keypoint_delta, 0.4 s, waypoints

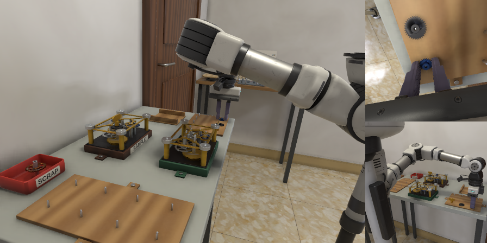R 171 270 863, -1 100 0, -96 0 29, 20. Base. Camera 294, 2 33 94, 100 -6 0

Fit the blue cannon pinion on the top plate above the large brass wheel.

R500500500488500504511500497 B500500500
